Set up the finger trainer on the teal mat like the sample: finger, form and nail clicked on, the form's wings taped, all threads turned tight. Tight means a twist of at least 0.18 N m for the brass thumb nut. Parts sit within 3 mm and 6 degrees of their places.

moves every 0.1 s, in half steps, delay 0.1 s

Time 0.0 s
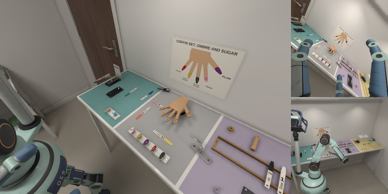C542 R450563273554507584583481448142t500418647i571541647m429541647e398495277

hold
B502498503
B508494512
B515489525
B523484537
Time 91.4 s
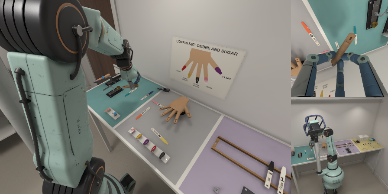C542 R474610404508594533497467595014t500481646i509509643m490509643e461512306

R406504555493456492500
R409514554487458493500
R411520552483458492500
R413528553477458493500
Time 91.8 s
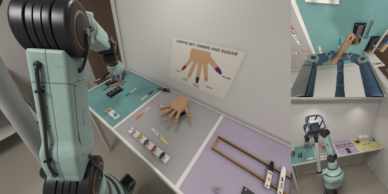C542 R453611416504596527464476590014t500481646i509509643m490509643e458515317

R415536553473460494500
R417542552471462494500
R425544545468466495500
R439536534474472498500
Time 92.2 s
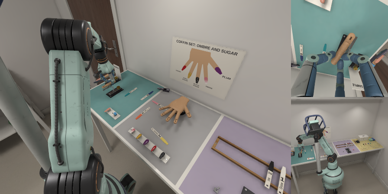C542 R433621428504600504435500576014t500481646i509509643m490509643e447532344

R460524524484482501500
R481512512492490500500
hold
hold
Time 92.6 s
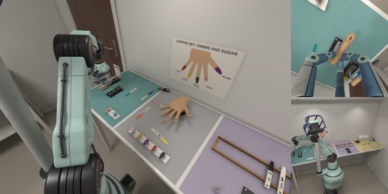C542 R427624431504600496428506570015t500480646i509509643m490509643e443539351

hold
hold
R500502500500498502500
R498506500497496503500
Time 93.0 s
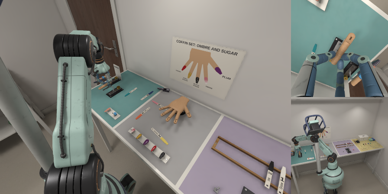C542 R427624431504600496428506569015t500480646i509509643m490509643e443539351

R498508500
R500508500498498502500
R500510500
R500512500
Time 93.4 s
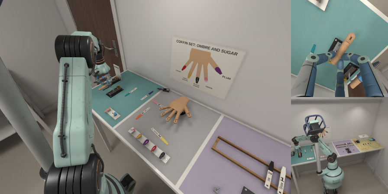C542 R427626431503600494427506568015t500480646i509509643m490509643e443540352

R500508500
hold
hold
hold
Rt500519491i486488490m514489491
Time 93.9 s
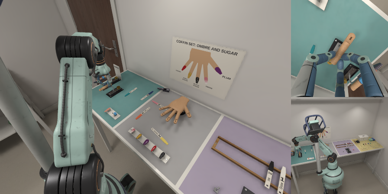C542 R427627431503600494427506568015t500480646i509509643m490509643e443541353

Rt500530482i475482477m526482478
Rt500534478i471479472m528480473
Rt500535476i473478472m526479473
Rt500534477i473478472m526479473
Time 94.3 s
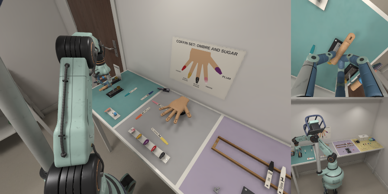C542 R427627431503600494427506568010t500481646i505509642m495509641e443541353

hold
hold
R500506502t500533478i473478471
R500512502
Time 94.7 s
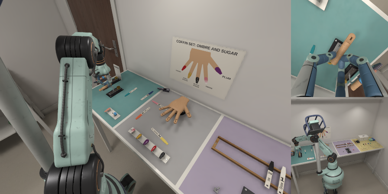C542 R427627430503600494427506568010t500482645i505509642m495509641e443541353

R498516502
R498520502
R500526502
R500530502
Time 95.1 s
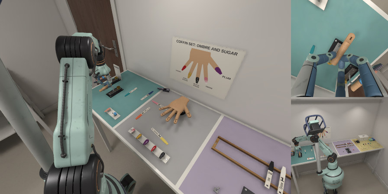C542 R427628430503600495427506568010t500483645i505509642m495510641e443541353

R498526502
hold
hold
R498518502
R498510502
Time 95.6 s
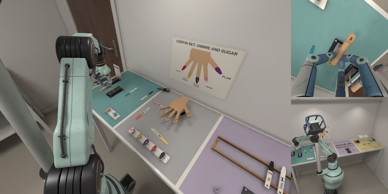C542 R427629430503600495427505568010t500483645i505509642m495510641e443541353

R498502502
R498496502
R498494502
hold
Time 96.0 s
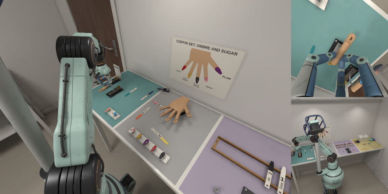C542 R427628430503600494427506568010t500483645i505510642m495510641e443541353

hold
hold
Rt500530482i475481476m524482477
Rt500515492i490490491m510491492
Rt500496500i511503502m489503503
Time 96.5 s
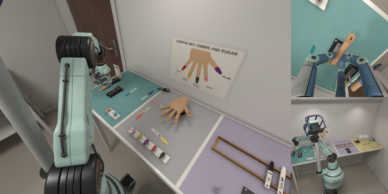C542 R427628430503600494427506568010t500483645i505510642m495510641e443541353

Rt500488501i519507504m481507505
Rt500487502
Ri514504504m486503504
Rt500497501i507500502
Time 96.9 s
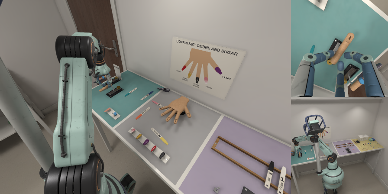C542 R427628430503600494427506568034t500473646i519514645m481515645e443541353

Rt500501500i503499501
Rm499500500
hold
hold
R506484501504502501500t500501500i499499500m501499500
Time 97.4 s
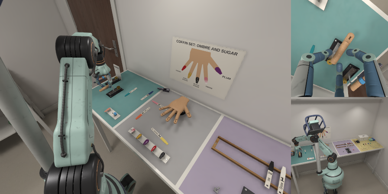C542 R427628430503600494427506568043t500471647i525515647m475515647e443541353

R516470501508504502500
R541466499518508502500t500501500
R564470499530512504500m501500500
R582476501530516504500
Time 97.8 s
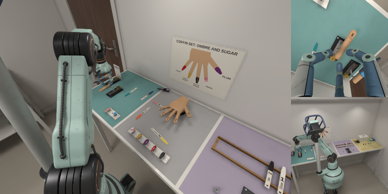C542 R431623431502600501429500570041t500472647i524514647m475514647e446536348

R592484502522518503500
R597496505512520503500
R603504506506522501500
R605506506500522498500
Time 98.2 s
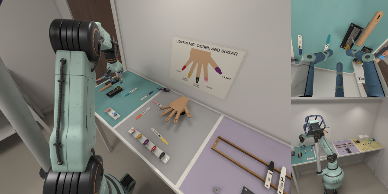C542 R451619432500598518439486578040t500472647i524514647m476514647e456528339

R603508506498522498500
R599512507497520493500
R595514506494520489500
R589516507491520486500
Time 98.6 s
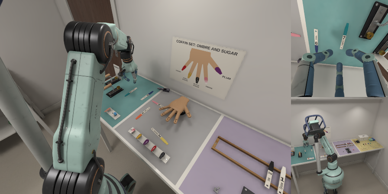C542 R474621433505598518453487587040t500472647i524514647m476514647e463531341

R582518508488520481500
R576522508487520475500
R574524508484520470500
R570526507482518468500
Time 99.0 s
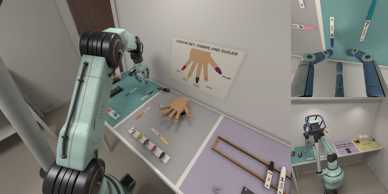C542 R493625434520598507466500594040t500472647i524514647m476514647e467539348

R568528507481518465500
R562526507483516466500
R558526506485514466500
R544520505488510473500
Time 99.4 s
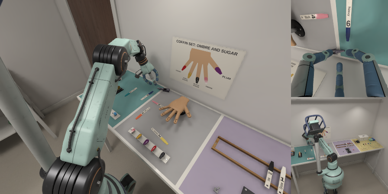C542 R509631435542590490481520596040t500472647i524514647m476514647e468553359

R530514504492508482500
R516506503496504489500
hold
hold
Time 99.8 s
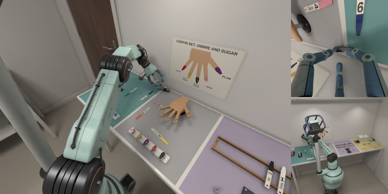C542 R517634436554582481491529595040t500472647i524514647m476514647e468564364

R498500500
Rt500507500i491495500m506496500
Ri482490495
Ri477487488
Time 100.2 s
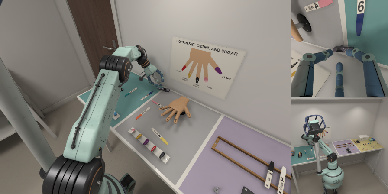C542 R516634436554582481491529595038t500473647i523513647m477514647e468563364

Ri478487487
Ri480488484
Ri482490482
Ri485492482
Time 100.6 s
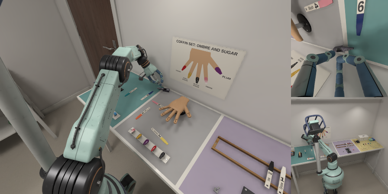C542 R516634436554582481491529595017t500479647i494496632m482510647e468563364

Ri490495485
Ri495497487
Ri498498489
Ri499499490
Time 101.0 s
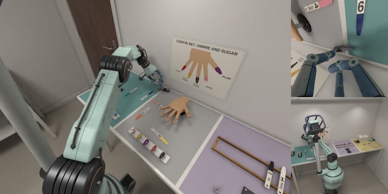C542 R516634436554582481491529595026t500479647i482490613m482510647e468563364

Rt500501499i500500490
Rt500503498i500500491
R500502500t500501499i500500497
R501514504500502502500t500501499i500500497
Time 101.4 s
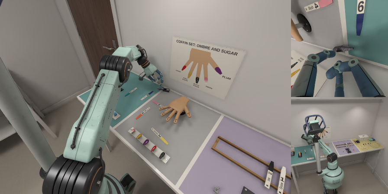C542 R516634436554582481491529595026t500480646i482489602m482510647e468563364

R503528507500504502500t500500499i500500497
R504534509500506500500
R503532507i500500497
R501528504502502500500t500501499
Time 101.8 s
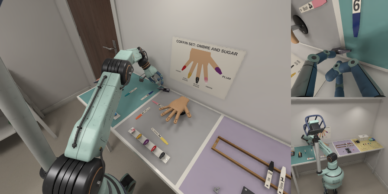C542 R517640437553582479494529596025t500481644i482489598m482510647e468571367

R500520502
R500518500t500501499
R500518500t500501499
R500518500t500501499
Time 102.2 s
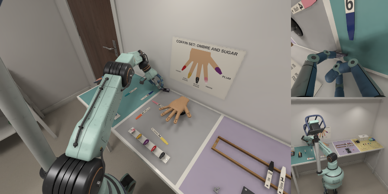C542 R517644437553582479494528596024t500482643i482489597m482510647e468572368

R500516502t500502499
R500510502t500502499
R500504500t500502499
Rt500501499
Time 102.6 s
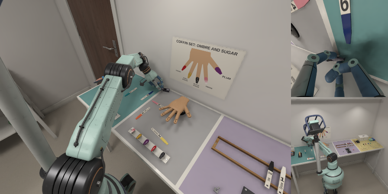C542 R517647438553582479494528596023t500484642i482489597m482510647e468574368

Rt500501499
Rt500508498m504498500
hold
Rt500508499
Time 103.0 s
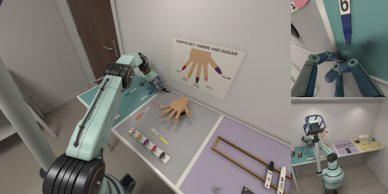C542 R517647438553582479494528596019t500488641i482489597m483510647e468574368

Rt500509497m503498500
Rt500510495m503497500
Rt500511494m503496500
Rt500511494
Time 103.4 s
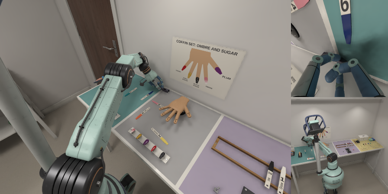C542 R517647438553582479494528596017t500495639i482489597m480512650e468573368

Rt500510494
Rt500506496
hold
hold
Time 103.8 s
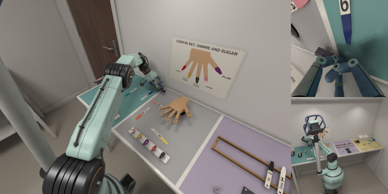C542 R517647438553582479494528596018t500506632i482489597m480510650e468574368

R498500491
R494500482
R491498477
R491500477
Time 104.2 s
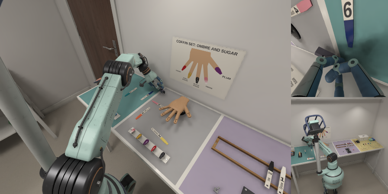C542 R516647434553582479494528596018t500507632i482489597m480510650e468568366

R490500479
R492500480
R493500478
R494498480
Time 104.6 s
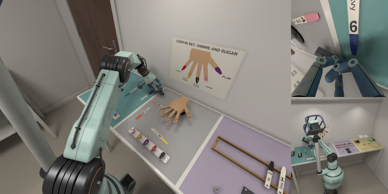C542 R514647430553582479494528596018t500507632i482489597m480510650e468564364

R494500489
hold
hold
hold
Rt500491507m498504499
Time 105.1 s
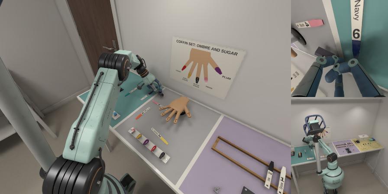C542 R513647428553582479494528596018t500507632i482489597m480510650e468560363

Rt500495501m499506499
Rt500495501m499507499
Rt500495501
Rt500495501m501498498
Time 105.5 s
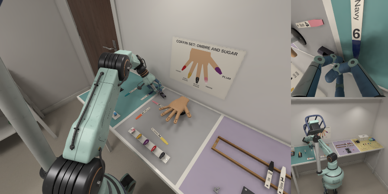C542 R513647428553582479494528596016t500501634i482489597m479515649e468561363

Rt500495501m502495498
Rt500495501m503495498
Rt500494502
Rt500494502
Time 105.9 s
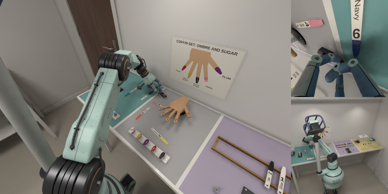C542 R513647428553582479494528596017t500495636i482489597m480512647e468561363

Rt500494501
hold
Rt500498500
R500498500t500499502
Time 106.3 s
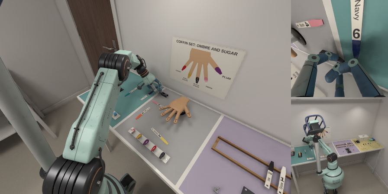C542 R513647428553582479494528596021t500487638i482489597m482511647e468561363

R500488500t500499502
R500478500
R500464500
R502452500t500500501
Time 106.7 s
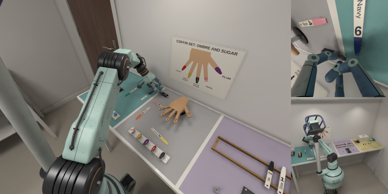C542 R513644428553582479494528596022t500486640i482489597m482511647e468559362

R502452500
R500462498
R500478500
hold
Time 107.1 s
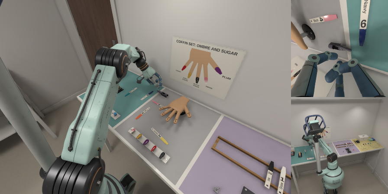C542 R514634428553582479494528596022t500486641i482489597m482511647e467555360

R500500500
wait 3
Rt500489501i503502512m491505500
Ri507504516
Rt500491500i508505516
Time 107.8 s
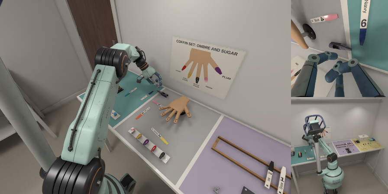C542 R514634428553582479494528596027t500481641i483490602m478513647e467555360

Ri509505515m496502500
Ri511506515
Rt500500499i512507514
Ri513507513
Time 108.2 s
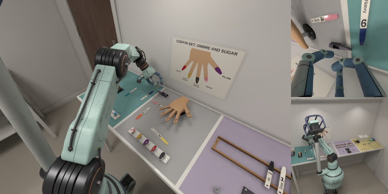C542 R513634428553582479494528596026t500476641i494496621m473516647e467555360

Rt500501499i514508512
Ri515509511
Ri516509510
Ri515509508
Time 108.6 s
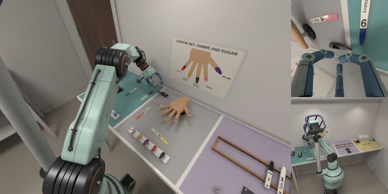C542 R514634428553582479494528596029t500476640i510506636m473516647e467555360

Rt500499501i512507507
R500498500t500472507i511507507m499500500
R500488500502502500500t500476507
R502478498507504504500t500493504
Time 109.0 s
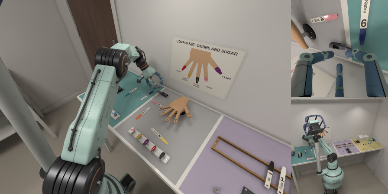C542 R513634428553582479494528596050t500463645i525515645m472516647e467554360

R508482493521510509500t500508500
R512494490532516515500t500512500
R515500489538520521500t500506498i490494496m510494496
R515502489542522523500t500503500i500500499m500500499
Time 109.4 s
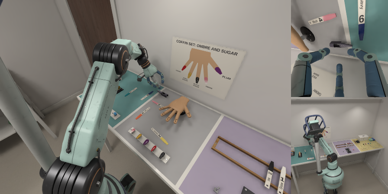C542 R515631427544589490502510599050t500466647i528516647m472516647e471545352

R515504487542526523500i502501500m499501500
R517506485538532525500
R524508485533542526500
R526510483529550527500
